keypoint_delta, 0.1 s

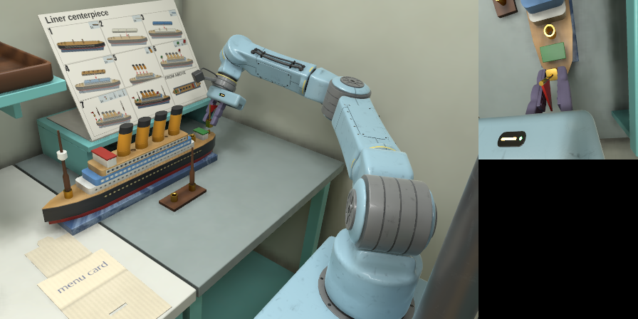R -54 467 1037, -36 82 -45, -78 0 62, 15. Camera 571, 3 49 87, 100 -6 0

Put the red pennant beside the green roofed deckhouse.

R499502500488500510512500491
